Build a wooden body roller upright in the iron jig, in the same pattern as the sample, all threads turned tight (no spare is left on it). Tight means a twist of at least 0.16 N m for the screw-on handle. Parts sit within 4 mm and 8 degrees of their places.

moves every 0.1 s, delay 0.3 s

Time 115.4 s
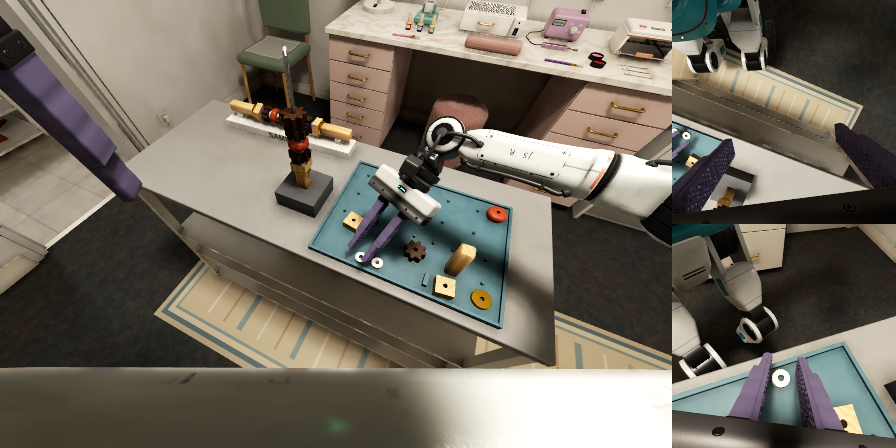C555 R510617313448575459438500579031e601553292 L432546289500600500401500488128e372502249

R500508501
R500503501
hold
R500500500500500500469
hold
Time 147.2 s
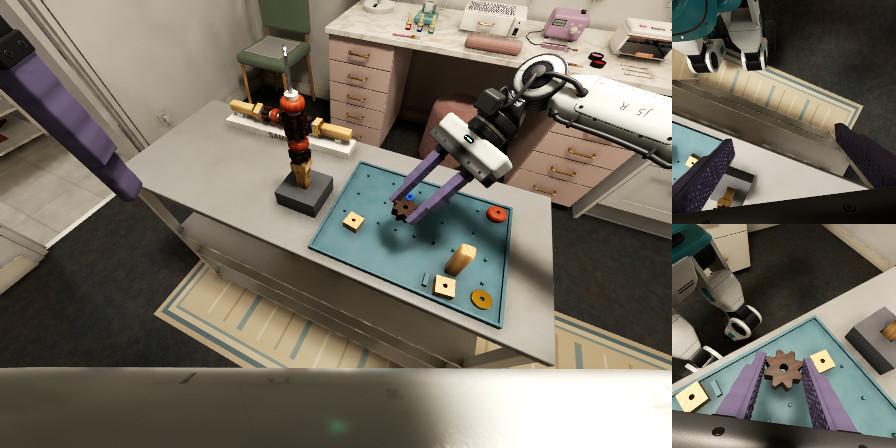C555 R528593326439575473460500592045e615541283 L432546289500600500401500488128e372502249

R473456521500515501500
R473457521500515501500
R474457521501515500500
R474456521501515500500
R474456521500515500500
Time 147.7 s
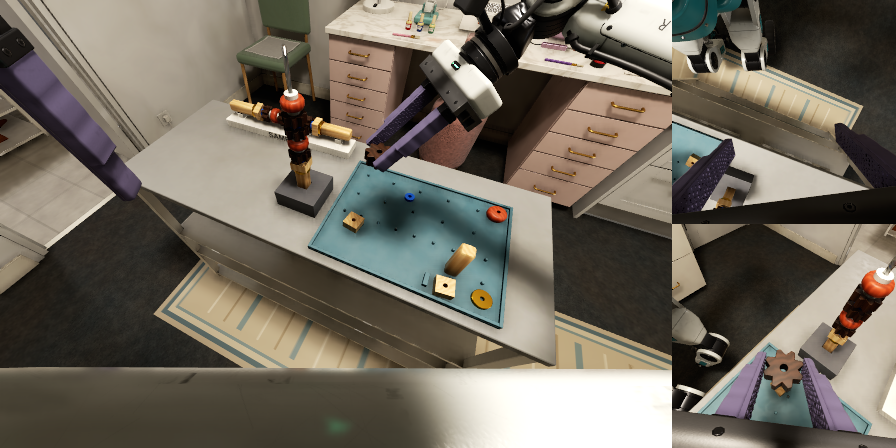C555 R513569336434574491487501599045e609529289 L432546289500600500401500488128e372502249

R474456521500515501500
R474457521501515500500
R472464521501513500500e471471506
R469472521501511500500
R469485520501508501500
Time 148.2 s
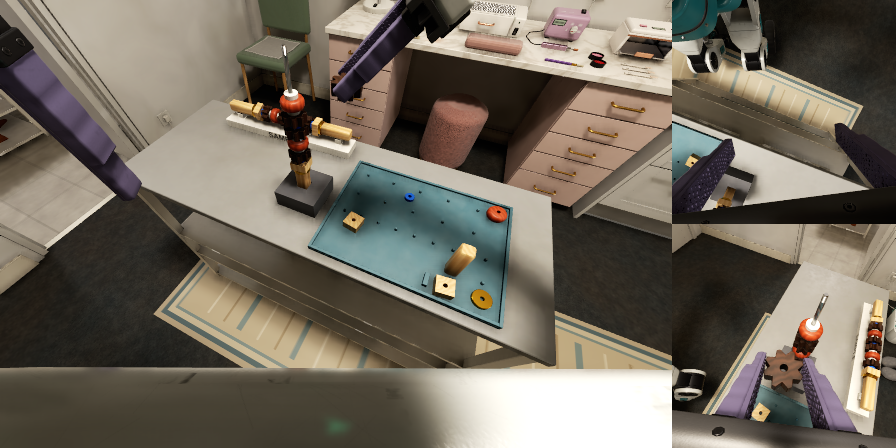C555 R497543349434574512518501598045e595512295 L432546289500600500401500488128e372502249

R471495518501505501500
R474502516
R478505512500501500500
R487504507
hold
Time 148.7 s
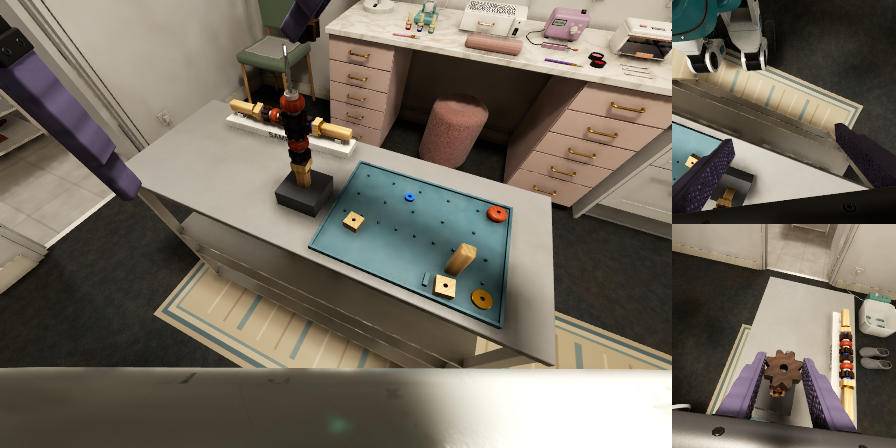C555 R481533359437574522533500595045e577505299 L432546289500600500401500488128e372502249

R500500500
hold
hold
R500501500
R500502500
